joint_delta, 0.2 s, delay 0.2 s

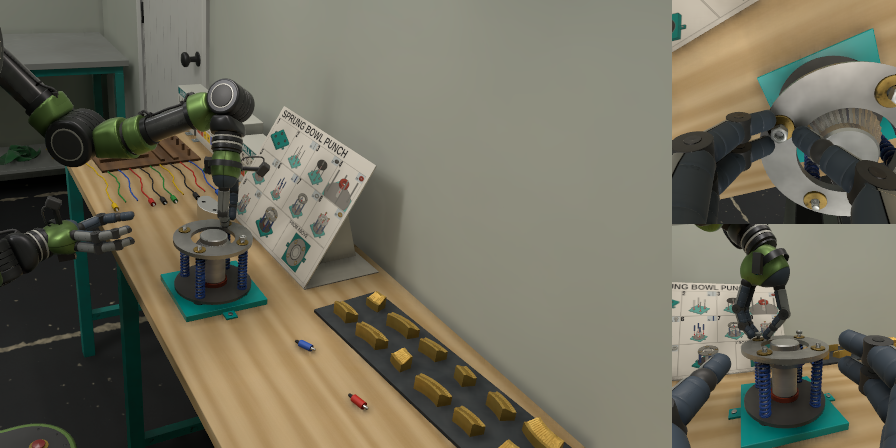R joints -63 -53 126 -116 -44 -160, 331 -176 159, 95 -26 17, -28 -96 9, 86, tips 0 -52 146, 12 51 146, -12 51 147. L joints -37 41 76 35 -107 112, 533 -182 148, 5 10 -99, -47 -87 -11, 13, tips 0 15 145, 12 -15 146, -12 -14 146. Torso joints 638. Base. Camera 54 -1386 783, 47 76 -44, 87 -49 9

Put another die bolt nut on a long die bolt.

R500500500500500499501t500500500i500500500m500500499 L521510538506468542503t500501500i500498500m500498500 B500500500
